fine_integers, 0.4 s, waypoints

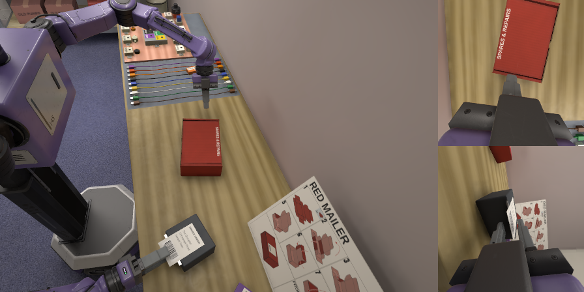R 428 -419 76, 90 41 -13, 12 5 99, 30. L 609 114 151, 4 -42 -91, -100 6 -7, 0. Base. Camera 489 -613 832, 16 59 -79, 98 -15 9
42820,-41948,7585,10497,16279,14320,2953,60867,11435,15105,19235,-20799,5018,0,0,0,0

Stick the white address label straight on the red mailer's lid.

42820,-41932,7584,10495,16280,14322,0,60868,11435,15096,19233,-20797,5017,3,14,0,0
